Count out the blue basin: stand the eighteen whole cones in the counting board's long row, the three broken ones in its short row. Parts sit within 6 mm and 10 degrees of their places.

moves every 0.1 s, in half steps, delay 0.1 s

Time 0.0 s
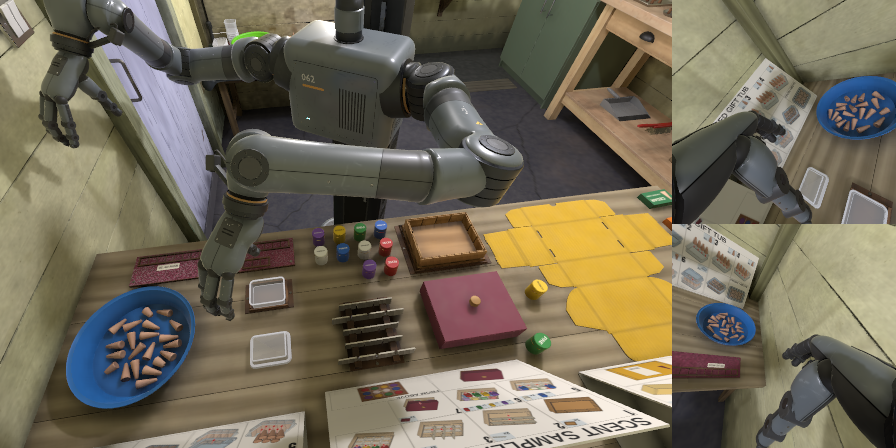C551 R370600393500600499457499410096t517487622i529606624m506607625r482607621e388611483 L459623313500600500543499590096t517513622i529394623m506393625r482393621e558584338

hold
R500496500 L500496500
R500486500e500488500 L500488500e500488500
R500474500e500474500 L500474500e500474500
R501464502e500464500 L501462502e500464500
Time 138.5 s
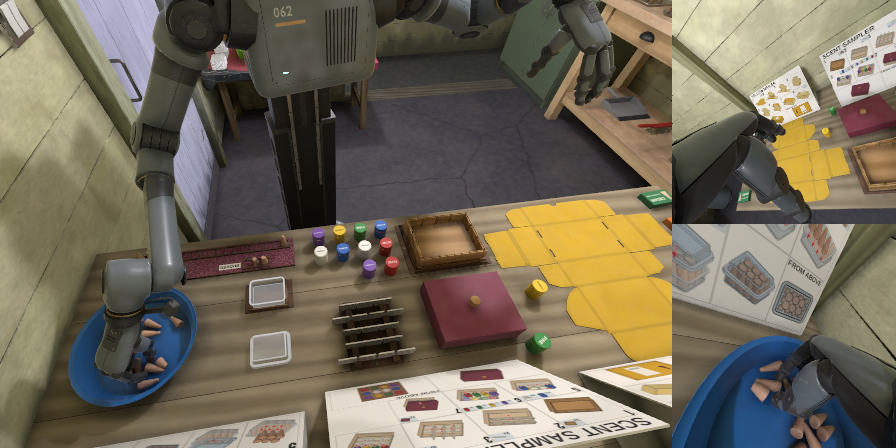C551 R399678290500600501460501408005t517530623i525560625m506543574r487540567e396615401 L613582400500600500449500586096t517513622i529394623m506393625r482393621e594583493

Rm500500497r500500497
hold
Rt501503499
hold
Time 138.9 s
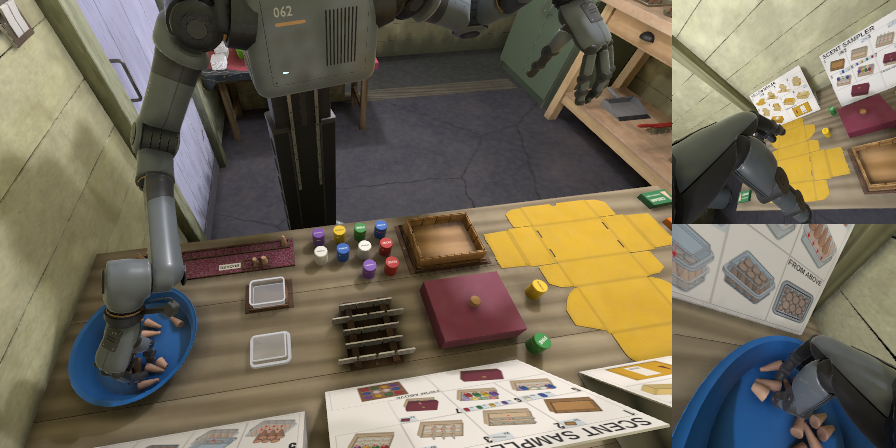C551 R399678290500600501460501408004t517531623i525560625m506543571r487540563e396615400 L613582400500600500449500586096t517513622i529394623m506393625r482393621e594583493

R500498500
R500494500
R498484501
R498472501500498500500
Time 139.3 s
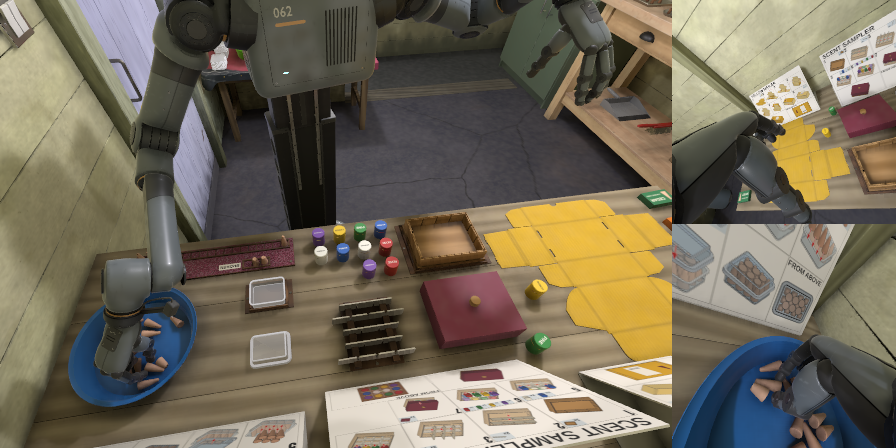C551 R399677290500600502460502408004t517531623i525560625m506543570r487540563e395615400 L613582400500600500449500586096t517513622i529394623m506393625r482393621e594583493

R501456508
R504440522501496502500
R508440550500492500500
R515458584500488500500
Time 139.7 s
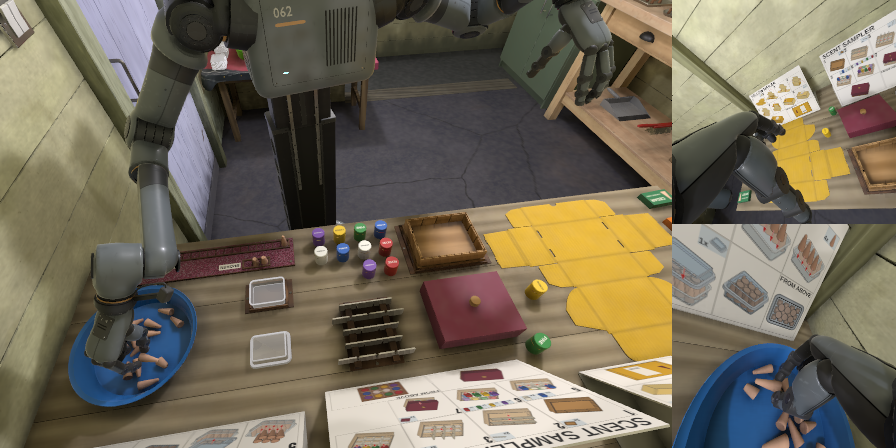C551 R400666294500600501462501407004t517531623i525560625m506543570r487540563e392613403 L613582400500600500449500586096t517513622i529394623m506393625r482393621e594583493

R517478607500484500500
R519492617502484499500e475470608
R519498619502484499500e481464608
R521502616500482500500e490460609
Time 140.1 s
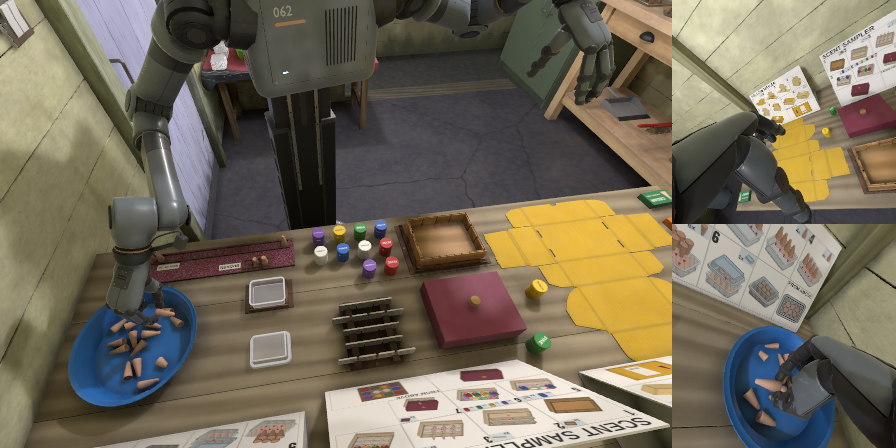C551 R404662317499600502473501404004t517531623i525560625m506543570r487540563e386608424 L613582400500600500449500586096t517513622i529394623m506393625r482393621e594583493

R521512612500482500500e499458605
R521528607501484497500e509458597
R516544588502488499500e518470575
R509558558500492500500e521490545
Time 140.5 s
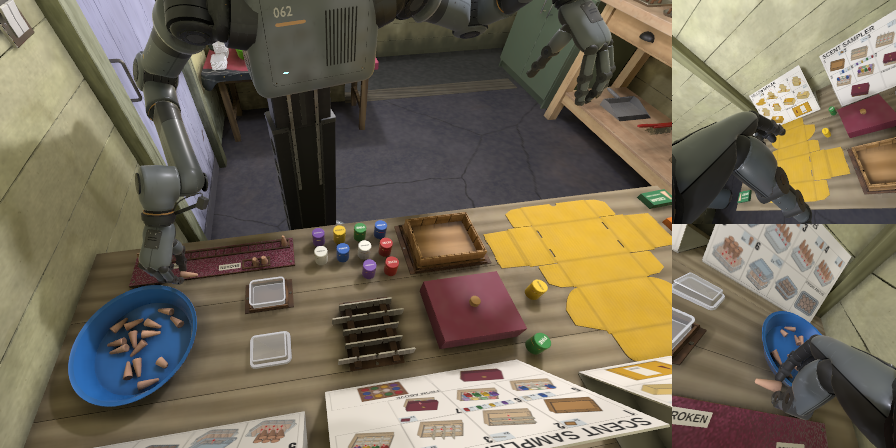C551 R408666341499600502486502401004t517531623i525560625m506543570r487540563e386600447 L613582400500600500449500586096t517513622i529394623m506393625r482393621e594583493

R507558529
R502544510
R501524502
R500510500500498500500
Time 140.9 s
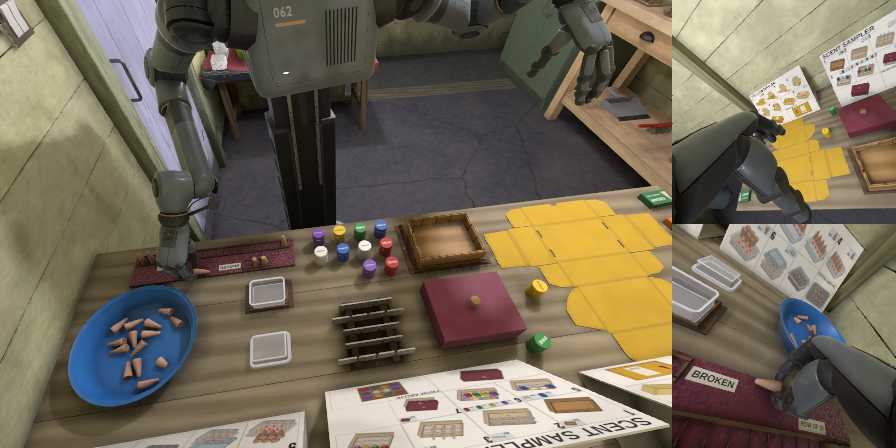C551 R409677347499600502488502401004t517531623i525560625m506543570r487540563e391600453 L613582400500600500449500586096t517513622i529394623m506393625r482393621e594583493

R500502500
hold
hold
Rt500502500i500498500
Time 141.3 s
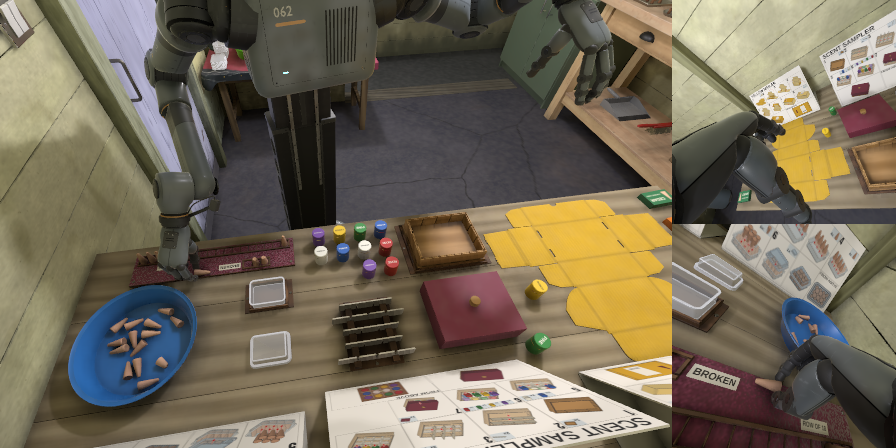C551 R409677347499600501489501401004t517531623i525560625m506543570r487540563e391600453 L613582400500600500449500586096t517513622i529394623m506393625r482393621e594583493

Rt500499500i500499500
Ri500501500
Rt500498500i500502500
hold
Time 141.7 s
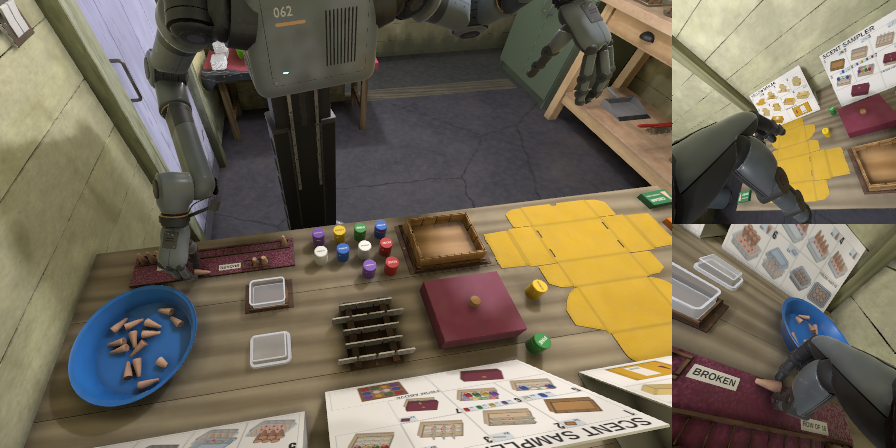C551 R409677347499600502489501401006t517529623i525560625m506543570r487540563e391600453 L613582400500600500449500586096t517513622i529394623m506393625r482393621e594583493

hold
hold
hold
R511502500503502535500
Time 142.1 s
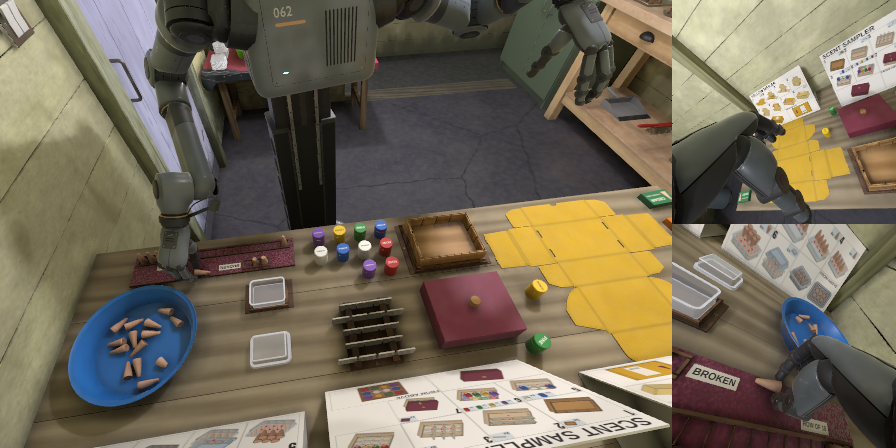C551 R409677347499600502489501401007t517529623i525562625m506543570r487540563e391600453 L613582400500600500449500586096t517513622i529394623m506393625r482393621e594583493

R522502500505502571500
R529504502506500583500
R529506502506496583500
R522506500504496567500t501498500
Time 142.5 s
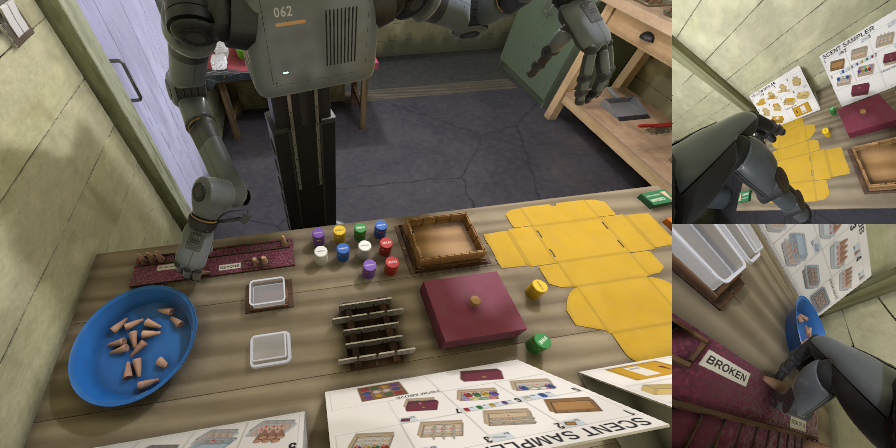C551 R412677348452588505489500401007t516529623i525562625m506543570r487540563e401610449 L613582400500600500449500586096t517513622i529394623m506393625r482393621e594583493

R513506499502496544500i500501500e516526464
R506502500502498523500t501500500i500502500m500500502r500500501
Rt500501500r500500502
Rm500500502
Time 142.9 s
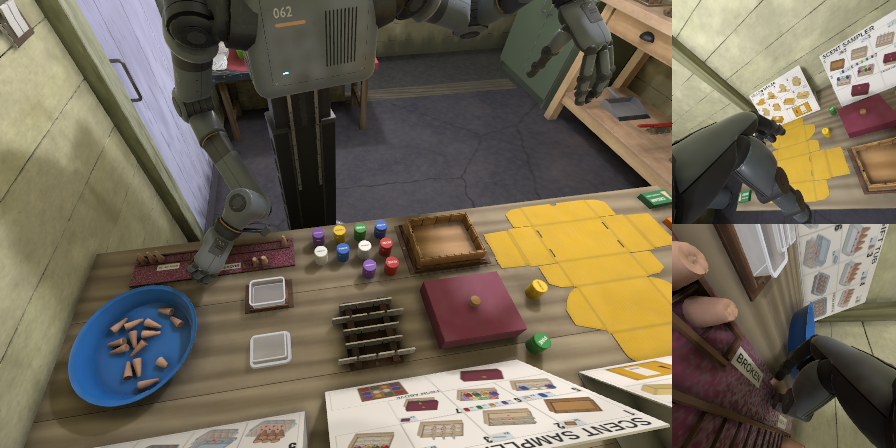C551 R414678347429570505492499400009t517528623i525563625m506543571r487540563e406616442 L613582400501600500449500586096t517513622i529394623m506393625r482393621e594583493

Rm500500502r500500502
Rm500500502r500500502
hold
Rt500501501i500496500
R499502496500502500500t500504501i499494500r500500501
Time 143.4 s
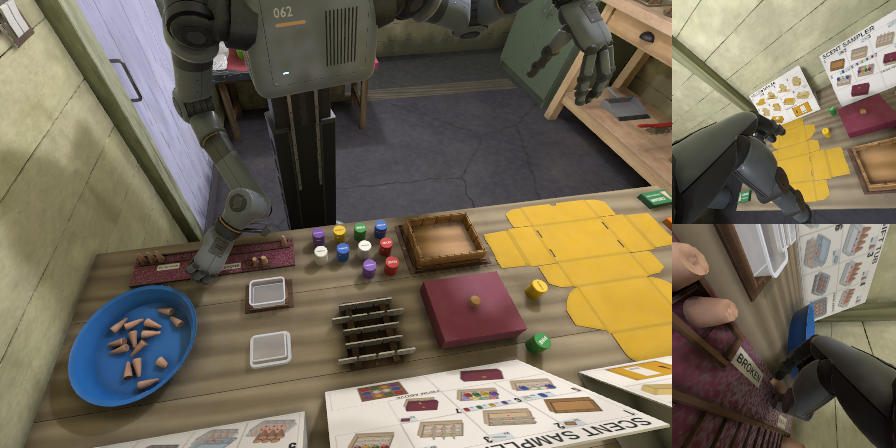C551 R414678347429570506491499400008t517529623i525564625m506543574r487540566e406617442 L613582400500600500449500586096t517513622i529394623m506393625r482393621e594583493

R500502494500504500500t500504500
R502502493499504498500t500506500i499494500m500500501
Rt500506500i499493500
Rt501503499i500497499
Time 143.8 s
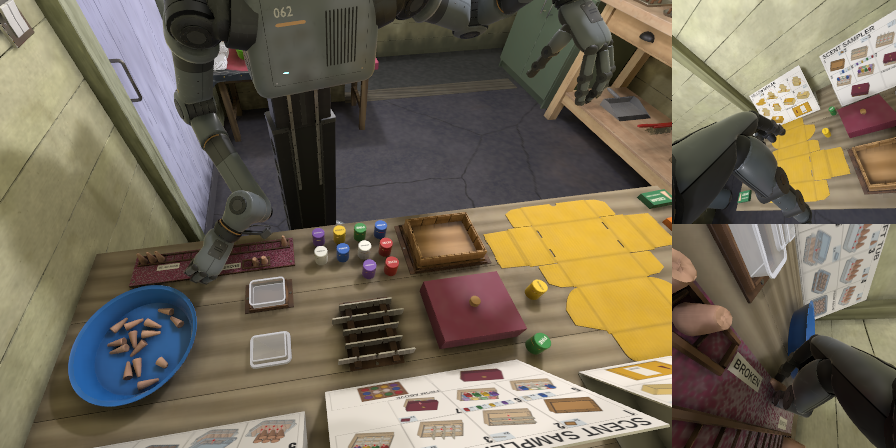C551 R414678346430571507489499401002t516532624i524558626m506543575r487540567e407617441 L613582400500600500449500586096t517513622i529394623m506393625r482393621e594583493

Rt502504498i500496497m500500498r500500498
R498500501m500500497r500500497
R498498501i500497498
R500492500i500497499m500500497r500500497
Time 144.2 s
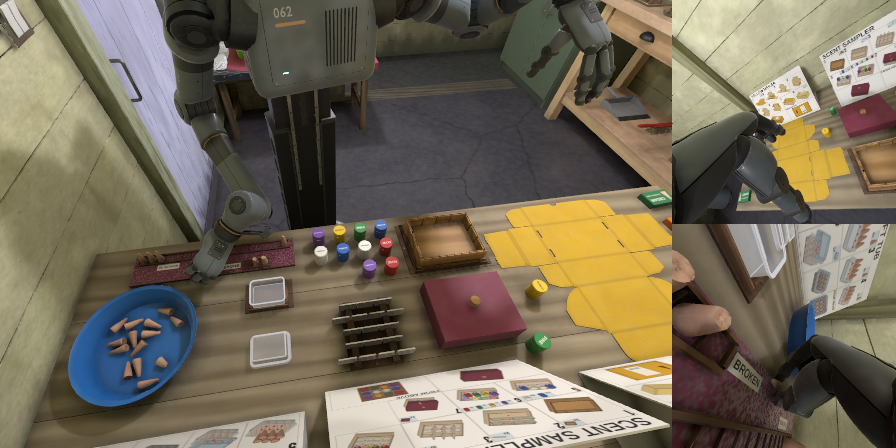C551 R414678346430571507489499401001t516532623i524557625m506543573r487540565e407617441 L613582400500600500449500586096t517513622i529394623m506393625r482393621e594583493

R500478500
R503464501501500497500
R517450511500504483500
R534444521499506464500
